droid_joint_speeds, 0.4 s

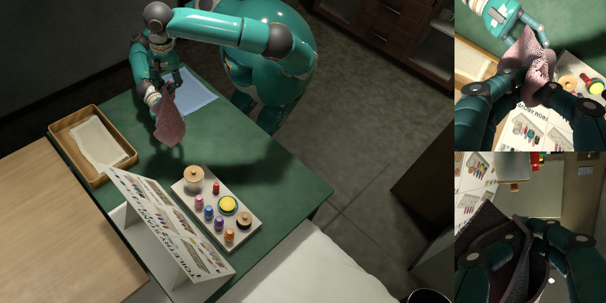R joints 78 47 -50 102 -48 19 25, 531 104 149, 15 99 -1, -99 15 0, 0, tips 0 -8 146, 12 3 147, -12 5 147. L joints 162 47 -110 67 -45 97 165, 539 79 332, 1 0 -100, -48 88 -1, 0, tips 0 9 146, 12 -5 146, -12 -5 148. Torso joints 356. Base. Camera 942 719 1057, -43 -40 -81, -73 68 5

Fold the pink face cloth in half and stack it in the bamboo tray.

[0.09, 0.11, -0.08, 0.05, -0.01, -0.01, 0.10, 1.00, 0.000, 0.000, 0.000, 0.000, 0.000, 0.000, 0.000, 0.000, 0.000, -0.01, 0.04, 0.02, 0.05, -0.02, 0.00, -0.12, 1.00, 0.000, 0.000, 0.000, 0.000, 0.000, 0.000, 0.000, 0.000, 0.000, 0.000, 0.000, 0.000, 0.000]
